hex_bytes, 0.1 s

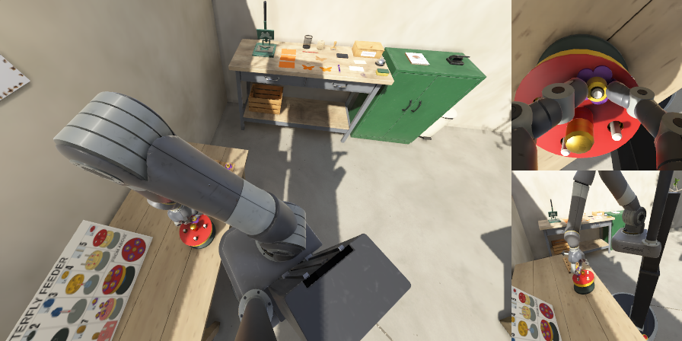R -303 820 249, 4 100 3, 82 -5 57, 17, tips 0 -21 175, 30 93 177, 0 19 177, -30 102 174. Base. Camera 943, 0 85 53, 100 0 0

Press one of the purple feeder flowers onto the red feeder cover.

800800800800800800F9B8007BF80D80080080080085B81B8007E3801800800800
